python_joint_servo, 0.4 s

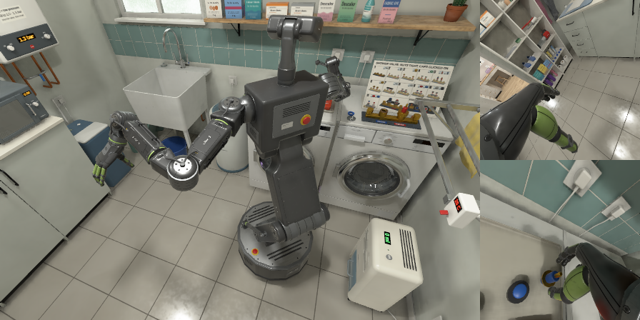R joints 39 50 -2 55 16 -73 40, 497 -690 937, 1 0 -100, 42 -91 0, 52, tips 15 13 125, 24 79 126, 7 81 125, -10 41 58, -22 41 52. L joints 100 134 -82 111 52 -98 72, 76 697 1084, 0 -1 -100, 24 -97 1, 96, tips 15 12 123, 21 -106 124, 4 -106 125, -13 -107 122, -28 -104 102. Torso joints 471. Base. Camera -689 468 1700, 68 -25 -68, -39 -92 -5
right.servo_j([0.683, 0.879, -0.030, 0.954, 0.278, -1.277, 0.701])
right.gripper.move(0.052)
right.move_thumb(0.015, 0.013, 0.125)
right.move_index(0.024, 0.079, 0.126)
right.move_middle(0.007, 0.081, 0.125)
right.move_ring(-0.010, 0.041, 0.058)
right.move_little(-0.022, 0.041, 0.052)
left.servo_j([1.747, 2.334, -1.431, 1.929, 0.915, -1.705, 1.259])
left.gripper.move(0.096)
left.move_thumb(0.015, 0.012, 0.123)
left.move_index(0.021, -0.106, 0.124)
left.move_middle(0.004, -0.106, 0.125)
left.move_ring(-0.013, -0.107, 0.122)
left.move_little(-0.028, -0.104, 0.102)
torso.move(0.471)
base.move(0.000, 0.000, 0.000)

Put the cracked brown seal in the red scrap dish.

right.servo_j([0.437, 1.021, 0.169, 1.210, 0.419, -1.428, 0.683])
right.gripper.move(0.058)
right.move_thumb(0.015, 0.010, 0.124)
right.move_index(0.024, 0.083, 0.126)
right.move_middle(0.007, 0.083, 0.125)
right.move_ring(-0.010, 0.041, 0.063)
right.move_little(-0.021, 0.039, 0.060)
